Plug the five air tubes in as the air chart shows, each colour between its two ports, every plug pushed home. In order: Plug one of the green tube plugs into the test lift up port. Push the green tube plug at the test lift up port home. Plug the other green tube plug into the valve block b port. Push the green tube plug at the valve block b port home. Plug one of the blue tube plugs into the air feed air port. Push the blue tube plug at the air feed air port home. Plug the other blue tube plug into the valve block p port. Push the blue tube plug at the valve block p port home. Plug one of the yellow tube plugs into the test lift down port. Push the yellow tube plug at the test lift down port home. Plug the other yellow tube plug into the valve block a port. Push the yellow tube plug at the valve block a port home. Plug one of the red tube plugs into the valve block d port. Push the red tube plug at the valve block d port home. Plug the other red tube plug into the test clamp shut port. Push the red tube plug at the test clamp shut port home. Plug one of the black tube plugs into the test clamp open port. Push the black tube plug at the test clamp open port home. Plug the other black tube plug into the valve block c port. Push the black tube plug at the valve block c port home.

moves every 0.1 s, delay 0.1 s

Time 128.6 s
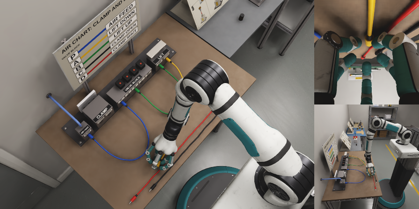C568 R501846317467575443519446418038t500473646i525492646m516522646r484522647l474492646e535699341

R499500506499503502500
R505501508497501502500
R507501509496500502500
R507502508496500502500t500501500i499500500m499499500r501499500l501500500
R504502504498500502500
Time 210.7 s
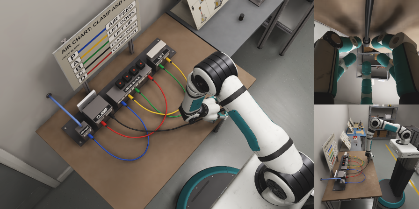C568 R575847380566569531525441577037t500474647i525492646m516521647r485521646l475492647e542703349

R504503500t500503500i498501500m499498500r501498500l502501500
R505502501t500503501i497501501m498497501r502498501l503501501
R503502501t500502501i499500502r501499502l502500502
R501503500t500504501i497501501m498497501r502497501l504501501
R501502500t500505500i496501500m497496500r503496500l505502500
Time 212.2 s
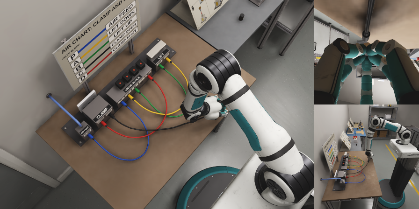C568 R576843380565569531525441577007t500487644i511496644m506509643r493509643l491497643e544699349

Rt500507497i491503495m495493495r506492495l509503495
R501499500501501500500t500496501i505499502m503504502r497504502l494498502
R501499500501504500500t500491501i510497502m506508502r494508502l490497502
R500498500500505500500t500488502i513496503m508511503r492511503l486496503
R499497500500504500500t500489501i512496501m507510501r493510501l488496501
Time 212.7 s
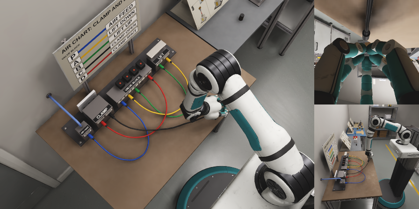C568 R576843380567569529527441576019t500482646i516495646m510513646r490514646l484495646e544699349

R499496500
R500496499
hold
R501501500
R501505500
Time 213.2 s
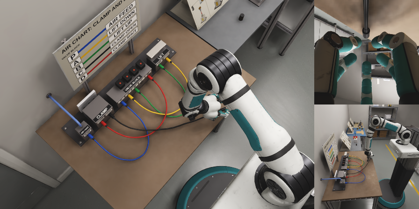C568 R575841380567569528529441575038t500473647i526491646m516522646r484522647l475492646e544698349

R502509500
R502511500
R502510500
R502507500t500502500i499501500m499499500r501498500l501501500
R502505500t500502499i498501499r501498499
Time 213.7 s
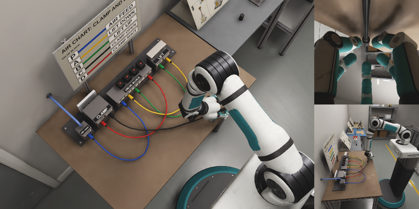C568 R576846380568568528529441575038t500473647i526491647m516522646r484522647l475492646e544703350

R502504500t500506498i492503497m496494497r505493497l507502497
R503502501t500503500i498501500m499498500r502498500l502500500
R505502501t500504501i497501501m498497501r502497501l503501501
R504502501t500503501i499500502l501501502
R502503500t500504501i497500501m498497501r502497501l503501501
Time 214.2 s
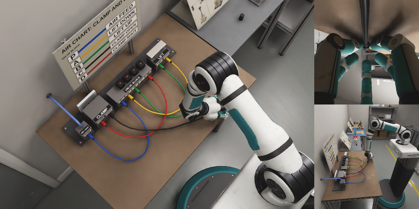C568 R577848381567568528529441575029t500478646i522494646m514519646r487518646l478493646e544705351

R501503499t500505500i496500501m497496500r503496500l505502500
R501503499t500499501i501498501m497495500r503495500l506502500
Rt500500499i500498500m498497499r502498499l504501499
R502501500t500505497i493500496m495493495r505493495l508502495
R502497500t500510494i486502492m491488490r509488490l514504490
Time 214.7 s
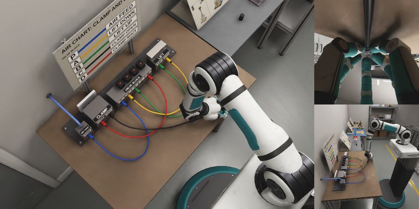C568 R577849381567568528529441575018t500484646i518497646m510514647r490514647l484495647e544705351

R502493500t500514493i481503489m489485488r511485488l517506488
R501486499t500507496i488501494m495494496r505493495l507503496
R501482499t500504498i491499496m498498498r502497498l502502499
R501487500t500506497i489500495m496496497r503495497l504503498
Rt500504498i492499497m498498499r502498499l502502499
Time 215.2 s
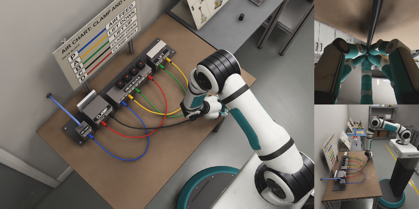C568 R577844381567569528529441575005t500487644i515499644m506507642r494507642l491496642e545701350

Rt500503499i494498498m499500500r501499500l500501500
hold
R500499500500499500500
R495494501500496500500m499500500
R490489502500493499500t500503499i495498498r501499500l500501500
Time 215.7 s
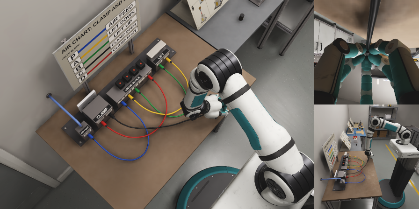C568 R577843381567568528528441576008t500486645i516498645m507508643r494509643l490496643e545699349

R485487502501489499500t500502499
R482488503501486499500
R479489504501484499500r501499499l500501500
R477490504500482499500m500500501
R477491504500482500500
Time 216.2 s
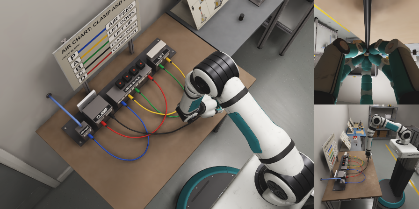C568 R568837383561567543511440579009t500486645i516498645m507509643r493509644l489496643e541695344

R478492504501482500500
R478494505501481500500i496498499r501499500
R478495504500481500500
R478495505500482500500
R479496505500482500500
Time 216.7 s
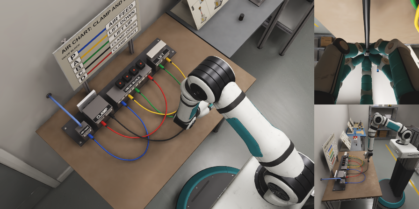C568 R554834386543566562482439578009t500486645i516498645m507510645r493510645l489496643e537691339

R479497505500481500500
R478497505500481501500
R478498504500481501500
R479498504499481500500
R479498505499481500500
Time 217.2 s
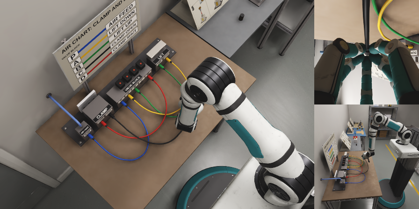C568 R541832389519566572457439567009t500486645i516498646m507510645r493510645l489496643e537689337

R479499506500482501500
R479500506500482501500t500503499i495499498m499499499
R479500506499481500500i493499497m498498498r502497498l501501499
R479500506499481500500t500505498i492499496m497497497r503496497l503501499
R478500506499481500500t500506497i491500496m497496497r503495497l504502498
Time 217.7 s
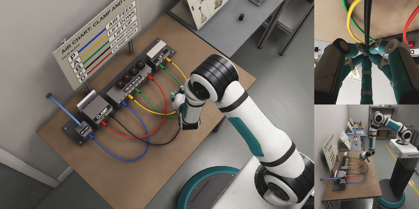C568 R527832393491567573434441546009t500486646i516498645m507509644r493509644l489496643e540689340

R478501506499481500500t500506497i490500496m496496497r504495497l505502498
R478501507499481501500t500507497i489500495m496495497r504494496l506502497
R479502507498481500500
R479503507498481500500r504494496
R478503508499482500500t500503498i493498497m499499499r502498499l501501500
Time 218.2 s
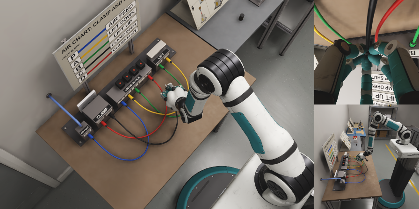C568 R514833396469569565422442524006t500488645i515499645m506508643r494508644l491496643e544689344

R477504508498482499500
R477505509498482499500
R478506510498482499500t500505498i492499497m498497499r503497498l503502499
R482507509498485499500i491499496m497496498r503495497l504502498
R486506508498488499500t500507497i489500495m496495497r504494496l505502497
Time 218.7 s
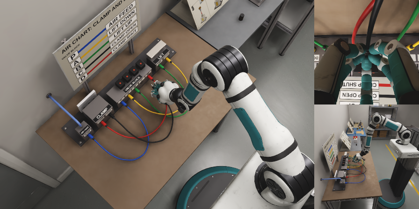C568 R501836400450571549417444498007t500487646i515499646m507509644r494509645l490496644e547693349

R489505507498491499500t500505497i491499496m497497498r503496497l503502498
R493505505499494499500t500504498i492499497m498498499r502497498l502501499
R497502503i493498497m499499499l501501499
Rt500503499i494498498m499500500r501499499l500501500
hold
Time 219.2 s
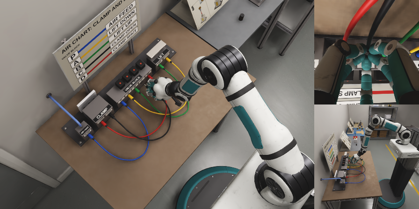C568 R495840404445573540417445487007t500487646i515499646m506508644r494508644l490496644e548697351

R501499499
Rm499499499r502498499
R498499502
R495499505
R495499505
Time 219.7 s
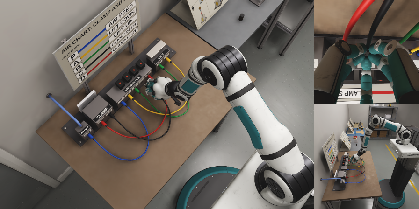C568 R494840404445573540417445488008t500487646i516499646m506509645r493509645l489496644e548697351

R497499504
R498499503
R498499502
R498499501
R498499501
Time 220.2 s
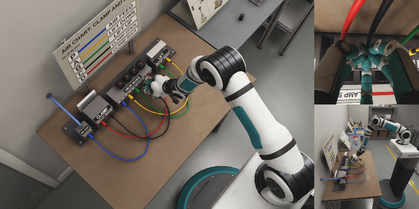C568 R492840406445574540417445488008t500487647i516499646m506509644r493509645l489496644e547699351

R497499502
R497499502
R496498501500500500500t500504498i493499497m498498499r502497498l502501499
R496498501t500505497i492499496m498497498r503496497l503501498
Rt500506497
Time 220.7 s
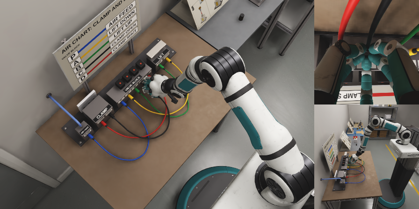C568 R491840407446574540417446488008t500487647i515498646m506509644r493509645l490496644e547699351

hold
hold
R497498503l503502499
R496498504
R496499503
R496498503t500505497
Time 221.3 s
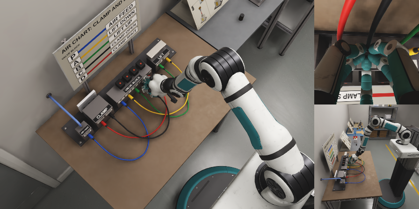C568 R490840407446574540417446488007t500487646i515498646m506508644r494509644l490496644e547699351

R497497502t500502499i495499498m500501500r501500500l499500500
R499498500t500496499i501497499m504506501r496505501l493498501
Rt500492500i506496500m506510502r494509502l489497502
R500499499t500492500i506495501m506509502r494508502l490497502
R501501497t500493501i506496502m504506502
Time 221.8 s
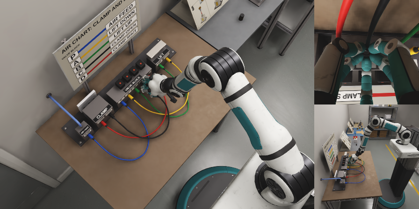C568 R490840408446574540417445488016t500483646i517496645m509512645r491512645l485495645e546699351

R501503496t500500501i501498501m501500501r499501501l499500501
R501503497t500502500i499500500
R501502498i498501500r501499500
Ri498501500
hold
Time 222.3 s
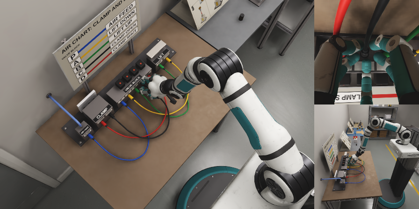C568 R490841407445574540417445488025t500479647i520493647m512516647r488517647l480493647e546700351

Rt500502500i498501500m499499500r502498500l502501500
Rt500505500i495502500m497496500r503495500l505502500
Ri495502500r503495500l505502500
Rt500505500i494502500m497496500r503496500l506502500
Rt500502499i497501498m498498498r502497498l503501498
R501499500t500508496i490503494m494492495r507490494l510503494
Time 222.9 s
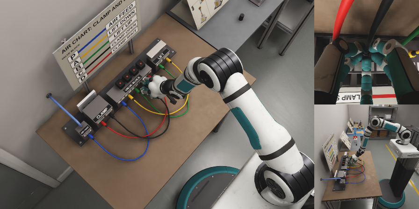C568 R490841406445574540417445488016t500483647i515495647m510513647r490513648l485495647e546700351

Rt500513493i483505490m490487491r511485489l516505490
Rt500510495i486504492m493491494r509487491l512504493
Rt500511494i485504491m494491494r510486490l513504493
R500500500t500512494i483504491m493490493r511485490l514505492
R499499501t500513493i482505489m492489492r512484488l516505490
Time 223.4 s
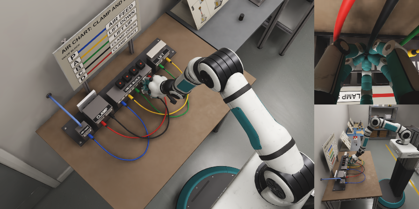C568 R490841407445573540417445488010t500486646i514497646m506508644r492512647l489496645e546700351

R497499503
R495499504
R493499506
R492498507
R492499507
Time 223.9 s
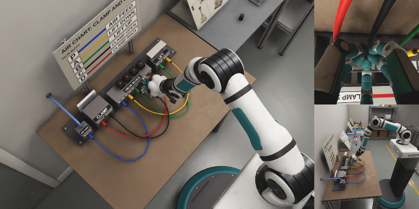C568 R489841407446574540417446488008t500485647i513497646m506507644r493510646l490495645e546700351

R492499507
R492500507
Rt500509495i488503493m496496497r506491494l508504495
R494500505i489502494m497497497r505492495l507504495
Rt500507497i492501496m499499499r504495497l504503497
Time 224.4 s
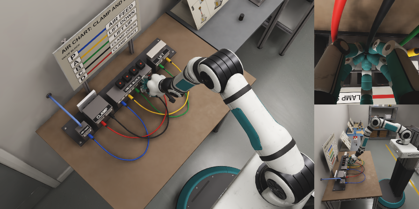C568 R488841408446574540417446488008t500484647i514497647m505506643r493509645l490495645e546701351

hold
hold
R497499502
R499499501
R501499499t500508496i490502495m497498499r504494497l505504497
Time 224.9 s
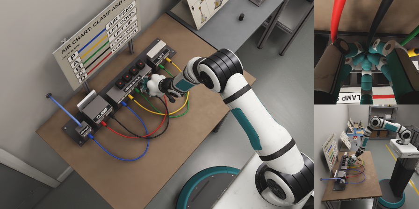C568 R488841408446574540417446488009t500484647i515496647m506507643r493509645l490495645e546701351

R502499498l506504497
Rt500506496i492501496m499499499r503496497l503502498
Rt500503498i497499498m502503501r500500499l499501500
Rt500497500i503497500m505508503r496505501l493499502
R502499498t500497500i504497500m505508503r496506501l492498502
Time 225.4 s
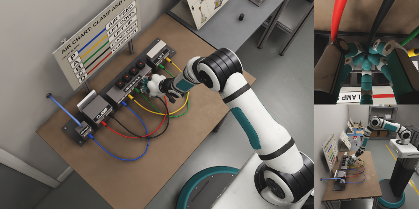C568 R489841408445574540417445488010t500484647i515497647m506508644r493510646l489496645e546700351

Ri504497500l492498502
Rl496499500
Ri501499500r499501500l499500500
Rt500499500m501501500r499501500l499500500
R502498499t500496500i503499500m503503500r497503500l497499500
R503496498t500499500i501500500m501501500r499501500l499500500
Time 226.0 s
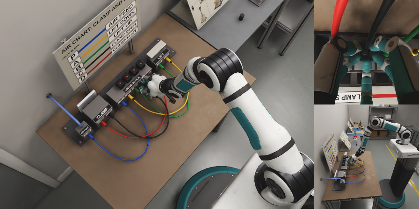C568 R489841407445574540417445488022t500481647i519494647m511515647r489515646l481494647e546700351

R504494496t500496500i504499500m502503500r497503500l496499500
R506491495t500494500i506498500m503505500r497505500l494498500
R508483494
R509474492
R511464490
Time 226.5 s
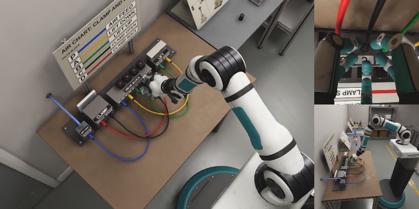C568 R491837405445574540417445488035t500474647i524492646m515520647r485520646l476492646e547695350

R513459489
R509472492
hold
hold
hold
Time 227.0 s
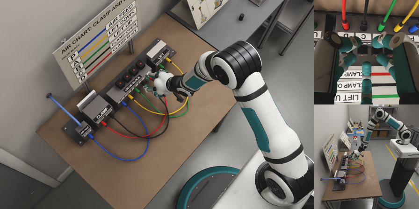C568 R496822401445574540417445488038t500473647i526492647m516522647r485522646l474492647e552681345

R505492497t500499500i501500500m501501500r499501500l499499500
R509485493500500499500t500495500i505499500m503504500r497504500l496498500
R512479490t500492500i508498500m505507500r495507500l492497500
R514475487499500499500t500490500i510497500m507509500r493509500l490497500
R517471485t500489500i511496500m507510500r493510500l489497500
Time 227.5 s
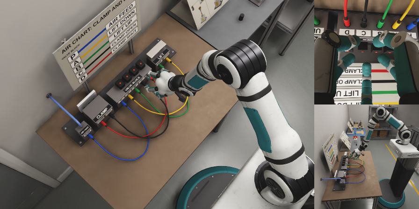C568 R498817399446574540417446488046t500468647i529491646m518525647r482525646l471490647e554676342

R518470484499500499500r494507500l491497500
R516473486499500499500
R513477489499500499500m502502500l497499500
R510484492499500499500m501501500
R507489494i501500500
